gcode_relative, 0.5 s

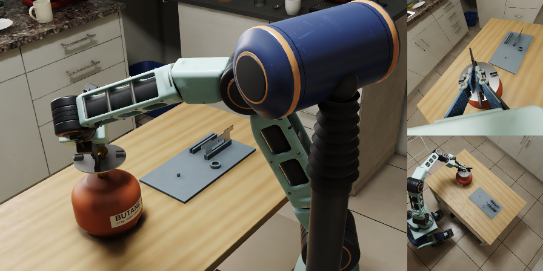R 565 235 255, 66 -38 -64, -49 -87 0, 4. Base. Camera -485 600 894, 73 -46 -51, -56 -83 -4

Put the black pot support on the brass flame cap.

G91 G1 X0.2 Y0.1 Z-2.4 A-0.2 B0.2 C0.0 S23.4
